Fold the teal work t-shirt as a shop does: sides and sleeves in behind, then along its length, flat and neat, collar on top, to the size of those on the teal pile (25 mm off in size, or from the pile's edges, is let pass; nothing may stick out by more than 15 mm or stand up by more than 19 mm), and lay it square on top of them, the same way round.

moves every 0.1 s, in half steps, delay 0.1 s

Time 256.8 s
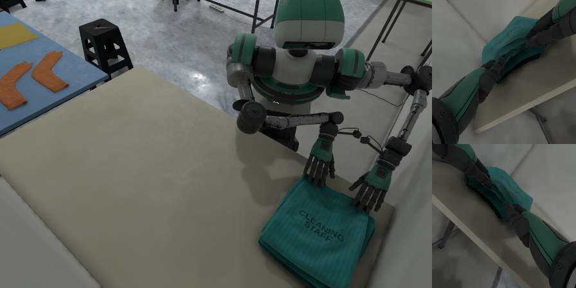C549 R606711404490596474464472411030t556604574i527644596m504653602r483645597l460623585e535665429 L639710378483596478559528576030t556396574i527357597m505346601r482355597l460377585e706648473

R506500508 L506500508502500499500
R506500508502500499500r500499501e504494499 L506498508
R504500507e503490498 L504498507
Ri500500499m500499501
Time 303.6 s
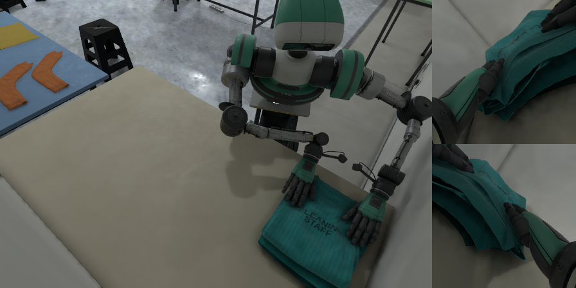C549 R584715380481592465456461419031t556604574i527644596m504654601r483645597l460623586e520672430 L624715349476592469556539573030t556396574i527356596m504345601r483355598l460378585e698666448

Ri499498501 Lt499500501
Ri499498502r500499501 Lm500503502
Rm500498502 Li500501502
Rr500499500 Lm500502503
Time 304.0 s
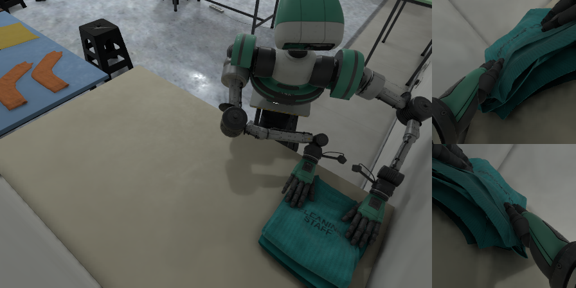C549 R584716380481592465456460419030t556604574i527644596m504654601r483645597l460623586e520673431 L624716349476592469556539573030t556396574i527356596m505346600r483355598l460378585e698666448

Ri500498502 Lm499503503
Li499502502m499502503
Li499501500m499502503
Li499501500
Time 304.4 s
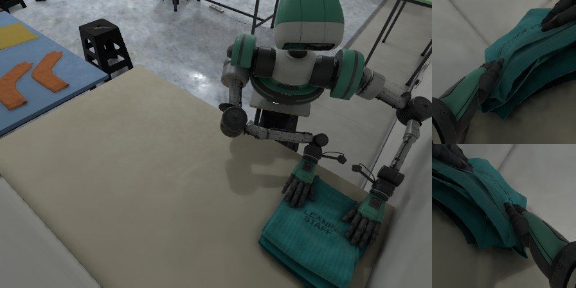C549 R584716380482592465456461419029t556604574i527643597m504653602r483645597l460623586e520673431 L624716349476592469556539573029t555396575i527356597m505347601r483355598l460378585e698666448

hold
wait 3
Ri500500501 Li500500501
hold
Rm499499501 Li501501501
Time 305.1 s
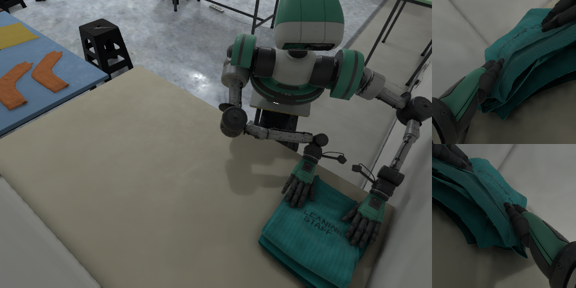C549 R584716380482592465456461419029t556604574i527643597m504653602r483645597l460623586e520673431 L624716349476592469556539573029t555396575i526357596m504347602r483355598l460378585e698666448

Lt500499500
Li501501501
hold
Lt501500500
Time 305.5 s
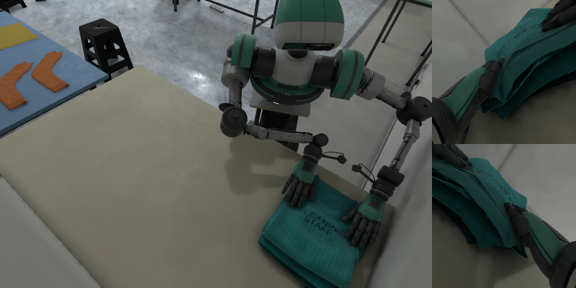C549 R584716380482592465456461419029t556604574i527644597m504653602r483645597l460623586e520673431 L624716349476592469556539573029t556396574i527357597m504347602r483355598l460378585e698666448

Lt499500500
Rm500500501 Li500500501m499501501
hold
R500498500i500499500 L500498500
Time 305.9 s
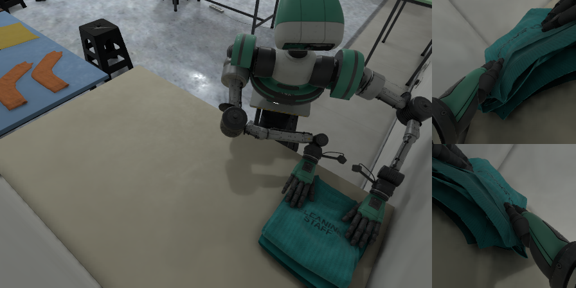C549 R584716380482592465456461419030t556604574i527644597m504653602r483645597l460623586e520673431 L624716349476592469556539573029t555396574i527357597m504347602r483355598l460378585e698666448

R500490500 L500490500i499500500
R500482500502502499500 L502482499i500499499
R500476500 L499476498
R500470500502500499500i500501500m500500499 L499472498502500499500
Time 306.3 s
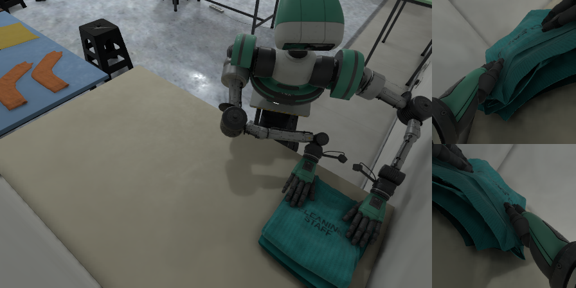C549 R584714380481592466456461419029t555604574i527643597m504653603r483645597l460623586e520672431 L624714349476592469556539573029t555396574i527356597m504347603r483355598l460378585e699665448

R498468501503500498500 L500470500i500499499m500499499
R497466499 L499466498502500499500m501499499
R493464493 L494464494
R488462486502500499500i500500499 L489462488502500499500
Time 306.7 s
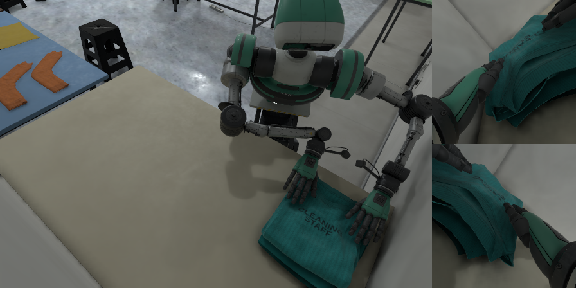C549 R584708380483593468455463418030t555604575i527644597m504653602r483645597l460623586e519670430 L624708348477593470557537573030t555396574i527355596m504347602r483355598l460378585e699663447

R483464478 L484464480
R479468473502500499500i500500499e485476496 L478468474502500499500
R474474469 L476476471
R472480466 L474482469
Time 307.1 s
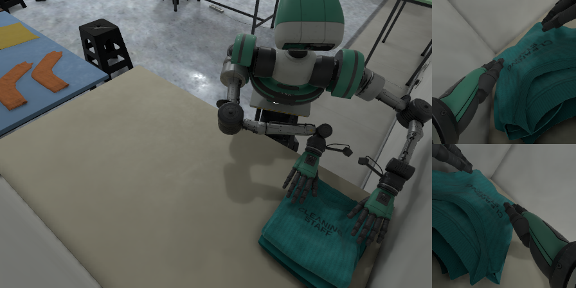C549 R580700376483593469455464418030t555604575i527643596m504653602r483645597l460623586e516666429 L621700344478593472557536574030t555396574i527355595m505347602r483355598l460378585e696667443

R470486462 L472488466
R468488459 L470488462
R468492459 L469490461
R469494461500500500500 L467492462
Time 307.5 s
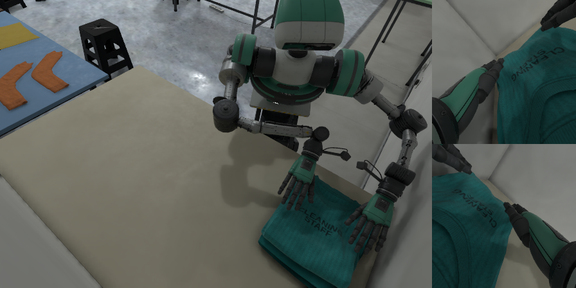C549 R574697367483594469455465418030t555604575i527643596m504653602r483645597l460623586e512664429 L615697337478593472557536574030t555396574i527355595m505347602r483355598l460378585e688673435

R469496461 L469496465
R471498464e487490499 L472498466
R472502466e488490501 L473500467
R473502467498500501500 L474502469
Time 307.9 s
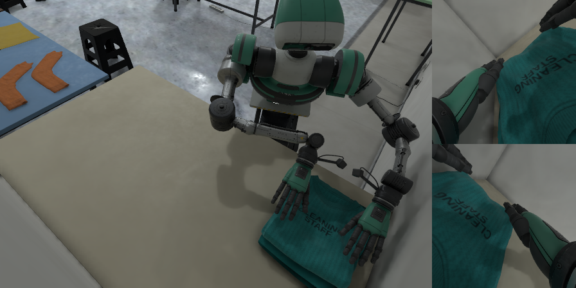C549 R567696359483594469455465418030t555604575i527643596m504653602r483645597l460623586e508662430 L608696329478593472557536574030t555396574i527355595m505347602r483355598l460378585e680677427

R476502471 L477502472497500499500
R478504474 L481504475
R482504476 L482504476
R483504478498500501500 L484504480498500501500
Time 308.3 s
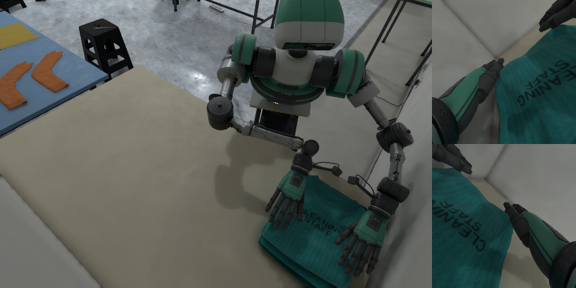C549 R562697352483593469455464418030t555604575i527643596m504653602r483645597l460623586e507662430 L603697322478593471557536574030t555396574i527355595m505347602r483355598l460378585e673678422

R483504482 L486504483
R487504487 L489502488
R493502493 L494502494498498501500
hold
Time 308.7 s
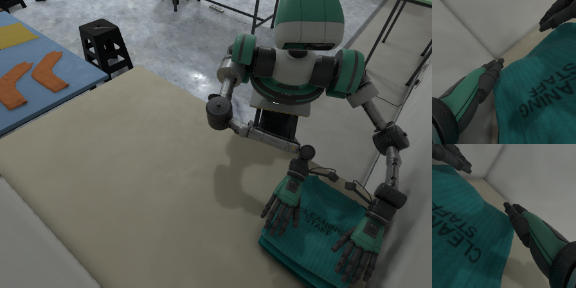C549 R559698348482593468455464418030t555604575i527643596m504653602r483645597l460623586e506662430 L600698318478593471557537574030t555396574i527355595m505347602r483355598l460378585e668679420

L500498500
hold
R501498502
hold
R501498502
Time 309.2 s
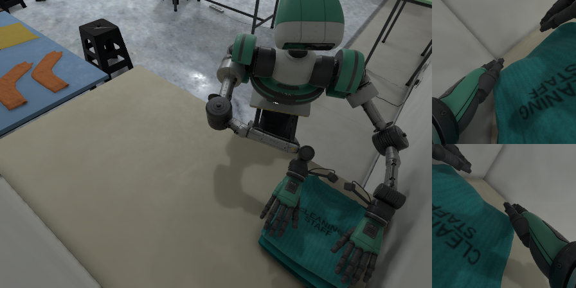C549 R559698348482593468455463418030t555604575i527643596m504653602r483645597l460623586e506662430 L600698318477593470556537574030t555396574i527355595m505347602r483355598l460378585e668679420

R503498501
hold
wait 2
R498500501 L500502500
R498504501 L499506498
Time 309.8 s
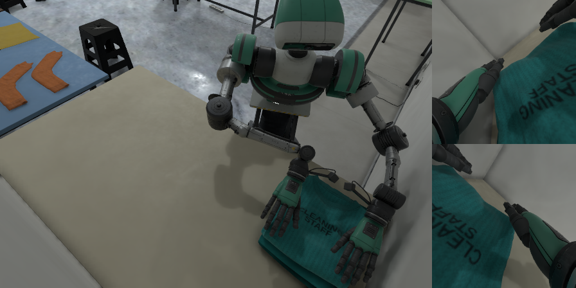C549 R559698348482593468455463418030t555604575i527643596m504653602r483645597l460623586e506662430 L600698318477593470556537574030t555396574i527355595m505347602r483355598l460378585e668679420

R497508499497500499500 L499508498500502500500
R498510497 L499508498
R498510497 L499508498
R499510498 L499510498
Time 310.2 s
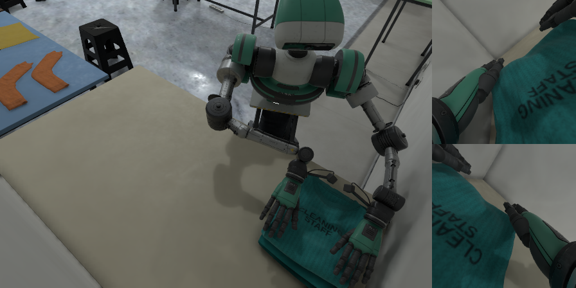C549 R558700347482593467455463419030t555604575i527643596m504653602r483645597l460623586e506663430 L600700317477593470557537573030t555396574i527355595m505347602r483355598l460378585e668679420

R497512499 L499510498
R497512499 L498510497
R497510499 L496510498
R499510498 L497510499
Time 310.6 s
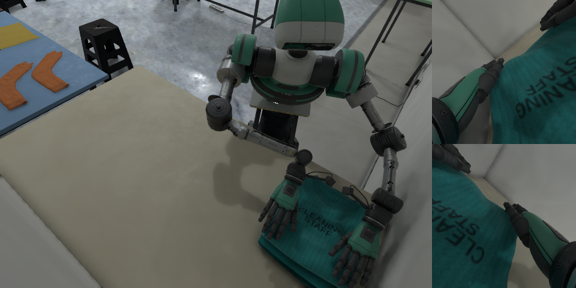C549 R558702347482593467455463419030t555604575i527643596m504653602r483645597l460623586e506664431 L599702317477593471557537573030t555396574i527355595m505347602r483355598l460378585e667680419

R499510498498500501500e501498497 L499510498
R499510498 L499510498
R499510498 L499510498
R497510499 L499508498
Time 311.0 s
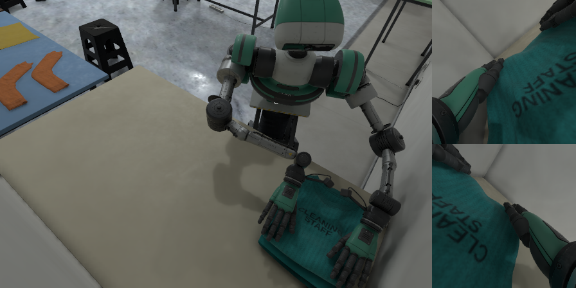C549 R558705346482592466455462419030t555604575i527643596m504653602r483645597l460623586e506664430 L599705316477593470557537573030t555396574i527355595m505347602r483355598l460378585e666681419

R498510501 L499510498
R499510498 L499510498
R499512498 L499510498
R500510500 L501510497
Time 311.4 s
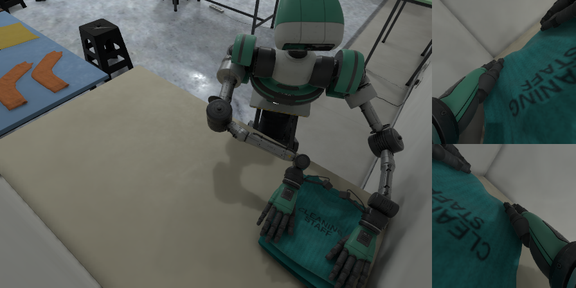C549 R557707346482592467455462419030t555604575i527643596m504653602r483645597l460623586e506665431 L599707316477593470557537573030t555396574i527355595m505347602r483355598l460378585e665682419

R500510500 L501512497
R499510498i500500501 L500510500
R499510498 L498510501
R498510501 L499510498
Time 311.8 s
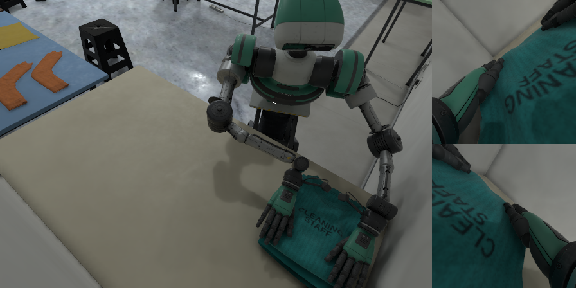C549 R557710345482592466455462419030t555604575i527644596m504653602r483645597l460623586e506667431 L599709315477593470557537573030t555396574i527355595m505347602r483355598l460378585e665682419

R498512501 L499512498
R499512498 L500512500
R499510498 L500512500
R500510500 L500510500
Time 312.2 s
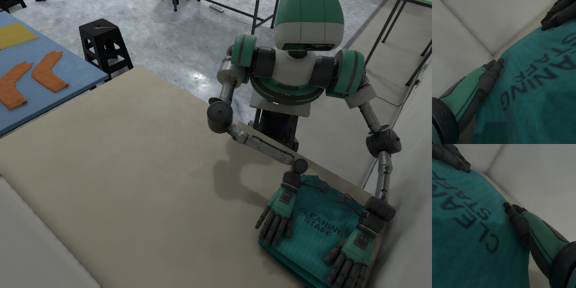C549 R557712345482592466455462419030t555604575i527644597m504653602r483645597l460623586e507668431 L599712315477593470557538573030t555396574i527355595m505347602r483355598l460378585e664683420

R500512500 L499510498
R500512500 L499512498i500501500
R500510500 L500512500t501500501
R498508501i500499500 L502510499i500502501
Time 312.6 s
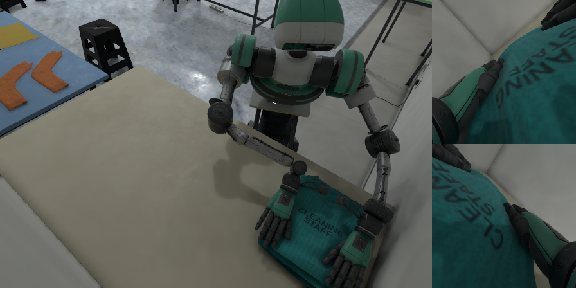C549 R557714345482592466455462419030t556604574i527644597m504653601r483645597l460623586e507669432 L598714315477593470557538573030t555396574i527355595m505347602r483355598l460378585e664684420

R498506501 Li500503502
Li499503503
L500502500i499503503
Li499501502
hold
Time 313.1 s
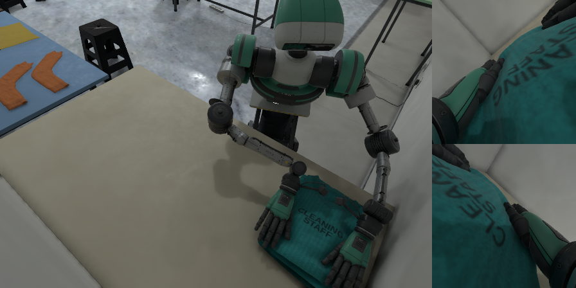C549 R557715345482592466455462419030t556604574i527643596m504653601r483645597l460623586e507669432 L599715315477593470557538573029t556396574i527358597m505347602r483355598l460378585e663684420

Lm499500500
Lt499500500
Li500500501
Ri500500501
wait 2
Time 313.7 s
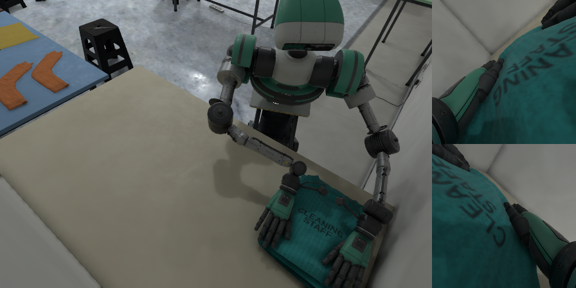C549 R557715345482592466455462419030t556604574i527644596m504653601r483645597l460623586e507669432 L599715315477593470557538573029t555396574i527357597m504347602r483355598l460378585e663684420

hold
Ri500499501
hold
Li500501500
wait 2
